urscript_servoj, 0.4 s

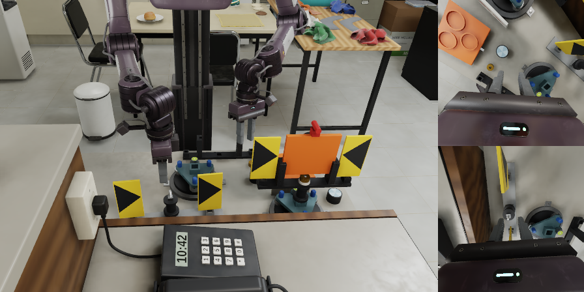R joints 10 -2 -14 81 -37 -90 -46, 478 -82 163, 3 0 -100, -99 -12 -3, 30. L joints -25 26 -18 118 -33 -73 -83, 302 162 152, 17 0 -98, 57 -81 10, 32. Torso joints 931. Base. Camera 1193 -2 764, -81 7 -58, 7 100 3
servoj([0.1815, -0.0364, -0.2388, 1.4215, -0.6420, -1.5715, -0.8068]) # right
rq_move(185) # right
servoj([-0.4363, 0.4486, -0.3208, 2.0554, -0.5767, -1.2790, -1.4414]) # left
rq_move(180) # left
set_torso([0.931])
set_base([0.000, 0.000, 0.0000])

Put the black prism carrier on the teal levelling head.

servoj([0.2510, -0.0400, -0.2950, 1.2722, -0.5878, -1.5055, -0.7809]) # right
servoj([-0.6270, 0.4473, -0.0567, 2.1271, -0.5517, -1.1228, -1.3572]) # left
set_base([0.000, 0.000, -0.0002])
